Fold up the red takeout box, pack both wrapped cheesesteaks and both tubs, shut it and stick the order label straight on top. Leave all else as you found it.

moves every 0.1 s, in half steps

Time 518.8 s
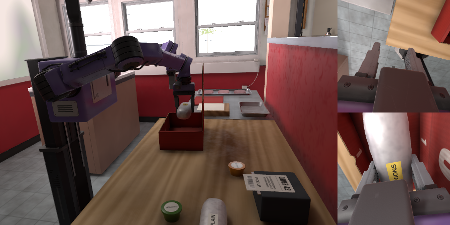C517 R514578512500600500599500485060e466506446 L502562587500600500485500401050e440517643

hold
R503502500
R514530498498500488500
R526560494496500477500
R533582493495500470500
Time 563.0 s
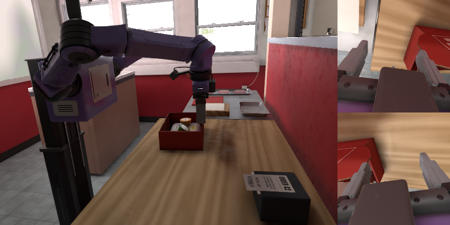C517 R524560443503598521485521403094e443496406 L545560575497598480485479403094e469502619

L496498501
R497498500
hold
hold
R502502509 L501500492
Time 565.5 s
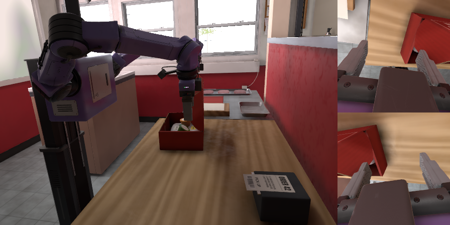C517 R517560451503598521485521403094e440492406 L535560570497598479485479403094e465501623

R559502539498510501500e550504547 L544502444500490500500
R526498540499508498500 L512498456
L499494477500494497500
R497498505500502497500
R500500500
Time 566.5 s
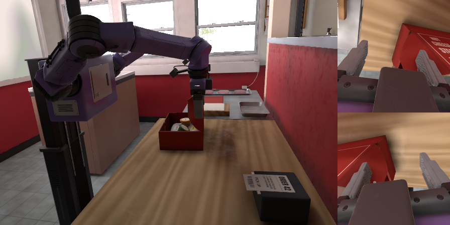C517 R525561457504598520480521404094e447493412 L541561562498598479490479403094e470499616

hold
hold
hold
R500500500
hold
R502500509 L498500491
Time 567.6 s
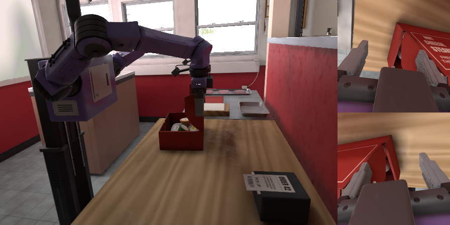C517 R526561464504598520480521404093e450492417 L540561555498598480490480403093e472498613

R465510517500500494500 L461510497498500494500
R447516518499500493500e465488472 L446514504496500493500
R440522519498500491500e463488469 L440520506498500491500
R440526519498500491500 L439526505498500491500
R442532518499498493500 L443532504498502491500e465522548
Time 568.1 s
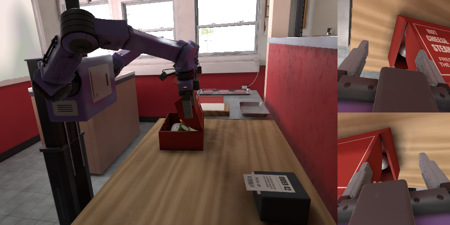C517 R516563466511598519481521404091e442489410 L529563557506598479489480403092e463498623

R445538518499498493500 L443538504496502493500
R449544517499498493500 L447544503496502493500
R453548516501498492500 L452548502498500494500
R459552514501498492500 L457552502498500494500
R465556514499498493500e495504494 L462556501496502493500
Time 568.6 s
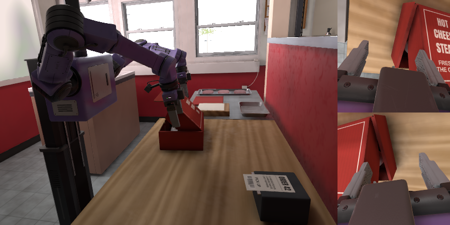C517 R504573468519596518483521404091e436487406 L518573558513597478488480403092e456505632

R469560513499500493500e503506500 L469558500496502493500
R473564512499500493500e510506505 L473560499498500491500
R481554511499498493500e512504505 L480548498498500494500
R489534509e511502507 L489530496497500497500
R495514507
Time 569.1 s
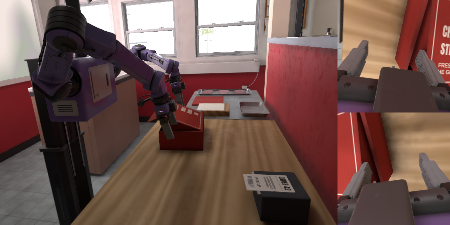C517 R499584469526595517484522404092e437488406 L512584559519595477485480403092e452512636

hold
hold
R494498490500498503500 L500490513
R486490478498498507500 L504476526
R468470477490498516500 L505440525
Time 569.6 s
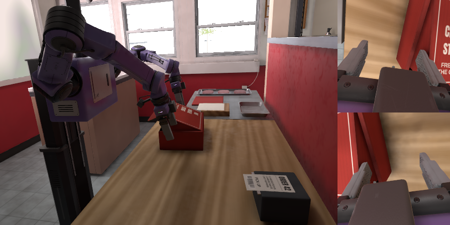C517 R498584467524596517484521404094e435488405 L513583561519595476486479403094e450513638

R451448489484496524500 L510412512503500503500
R439434499479496531500 L529412497515500511500
R432434503477496532500e484458527 L550432481526502518500e570406422
R420442508482496526500 L565456468532504523500
R406452516489498518500 L566470457531504524500
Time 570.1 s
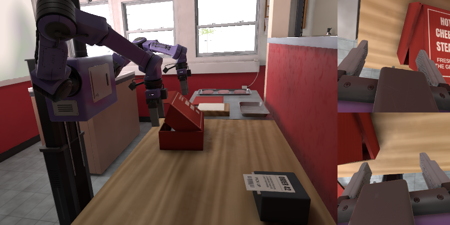C517 R484570466504600503484503401094e430480409 L521566561509599489486490401094e459499627

R397462530493498511500e451466507 L544486444523504517500
R400468543e459472511 L518498432513502510500
R430480569500500503500e493470532 L500508429
R470488594e529468562 L493512433
R504496610e555472587 L495512457
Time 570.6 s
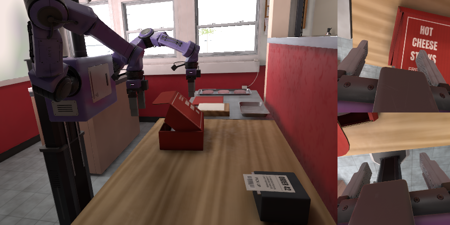C517 R466564478500600500485500401094e425472416 L526565545500600500485500401094e472491606

R519500615e562482594
R523500617e562490597 L500502497
R523500617e556496597
R522500615e550502596
R521500608e542508590
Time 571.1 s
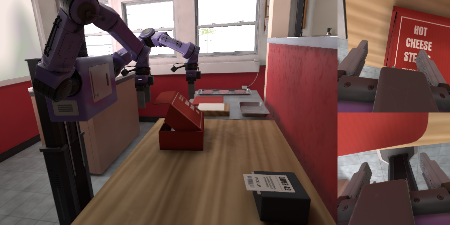C517 R470564505499600499485499401094e438469439 L526566543500600500485500401094e472491605

R515500574
R507500536
R502500509
hold
hold
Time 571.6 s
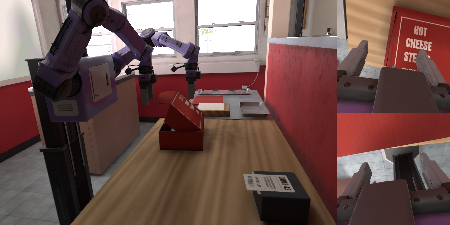C517 R472564514500600500485500401094e441470447 L526566543500600500485500401094e472491605

hold
hold
L501502502
R500500500
hold
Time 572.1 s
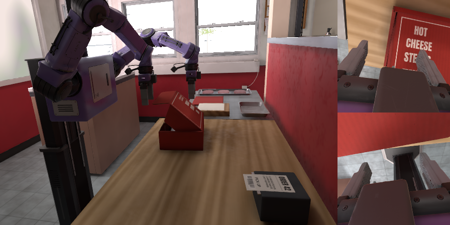C517 R472564514500600500485500401094e441470447 L526567543500600500485500401094e473491605

hold
R500502494500500500497 L485474529
R500502487 L467446557
R497502481500500500497 L450428574e437486574
R494502481 L437430571e434494574
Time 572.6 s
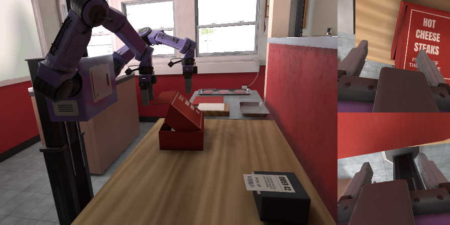C517 R472564512499600500485500401088e441470445 L521559551500600499485499401094e465489613

R494504481500500500497 L420448554e435500568
R497504481 L404468532e437500559
R499504480500500500497 L390484512e442504549
R497502481 L382494500e452516546
R497502487500500500497 L380500494e468538546
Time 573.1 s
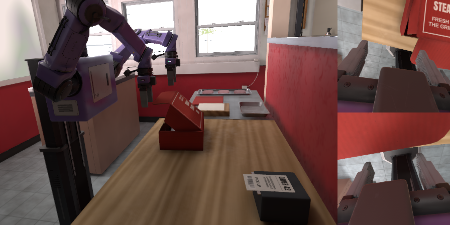C517 R472565508500600501485500401082e440470441 L499551558501600499485499401094e451490627

L387506491e482550541
R502500499500500500497 L415524486e501544523
L447544477e517522501
L477558467e531504481
L496560464e536494472
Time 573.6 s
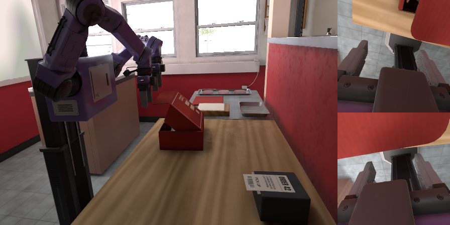C517 R472565507500600501485500401076e440470441 L482558553500600500485500401094e451498631

L514540473e532496476
L527512485
L529486494
L527470495500500500500
L537452495
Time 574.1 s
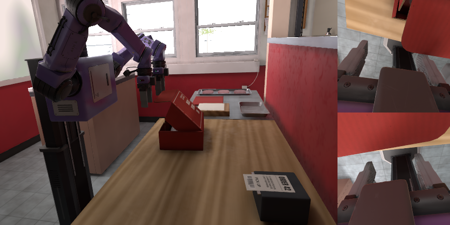C517 R472565507500600501485500401076e440470441 L486560550500600500485500401094e456495627

L549438490
L562430489
L571432487e517472465
L575436486
R504502499 L579442485
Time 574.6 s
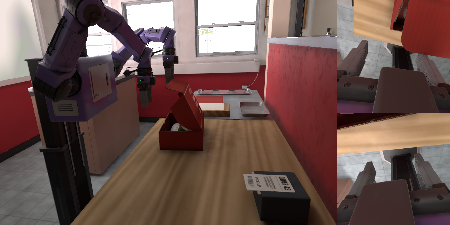C517 R472565507500600501485500401076e440470441 L501545547499600500485500401094e459489620

R529510497 L586448484
R556518492 L589456485
R573524488e538532505 L594464484
R579524488e539534503 L596472484
R578526487499500498500e539536506 L598480483
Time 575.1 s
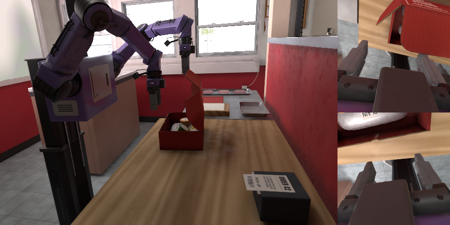C517 R484569506499600501485500401076e446475442 L521535544499600500485500401094e466484607

R576526488e539534509 L598486483
R572528489e536536509 L598494483
R569530489 L594500484
R566534488 L563504488
R565534490
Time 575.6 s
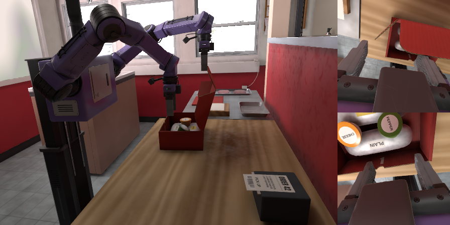C517 R501576503499600500485500401076e454483444 L543533541499600500485500401094e476488590

R562536489
R556534492
R539522493
hold
hold
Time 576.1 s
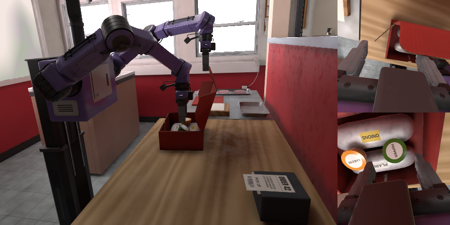C517 R512582502500600500485500401076e460490447 L543534541500600500485500401094e476488590

L500500500
hold
R500500500
hold
hold
